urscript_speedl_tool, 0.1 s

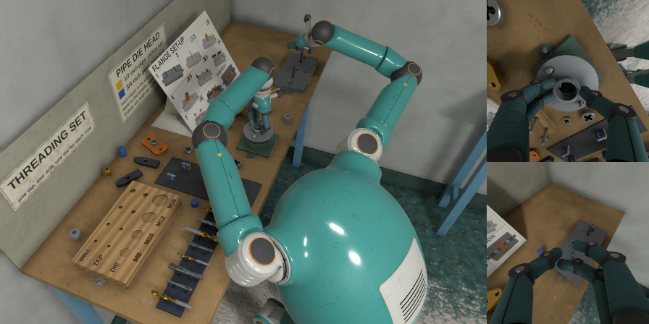R 208 777 1297, -19 64 75, 97 -2 26, 3, tips 0 -17 146, 12 15 146, -12 -9 133. L 55 900 982, -1 100 2, 44 2 -90, 34, tips 0 25 145, 12 -25 146, -12 -26 146. Base. Camera 980, 0 74 67, 100 0 0

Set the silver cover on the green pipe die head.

speedl(in_tool([0.000, 0.000, 0.000, 0.00, 0.00, 0.00]), a=5) # right
rq_move(245) # right
set_thumb([0.000, 0.000, 0.000]) # right
set_index([0.000, 0.011, 0.002]) # right
set_middle([0.000, 0.053, 0.042]) # right
speedl(in_tool([0.000, 0.000, 0.000, 0.00, 0.00, 0.00]), a=5) # left
rq_move(216) # left
set_thumb([0.000, 0.017, 0.010]) # left
set_index([0.000, 0.000, 0.000]) # left
set_middle([0.000, -0.010, 0.000]) # left
set_base([0.000, 0.000, 0.00])
